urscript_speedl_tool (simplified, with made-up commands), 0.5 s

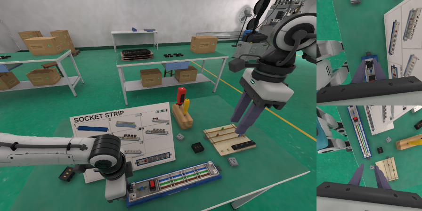R 263 285 267, 0 100 0, 20 0 98, 42. L -123 512 153, 0 100 0, -25 0 97, 29. Base. Camera 1388, 0 61 79, 100 0 0

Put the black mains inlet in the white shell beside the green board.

right: speedl(in_tool([0.000, 0.000, 0.000, 0.00, 0.00, 0.00]), a=5)
right: rq_move(172)
left: speedl(in_tool([-0.002, 0.000, 0.035, 0.00, 0.00, 0.00]), a=5)
left: rq_move(254)
set_base([0.000, 0.000, 0.000])
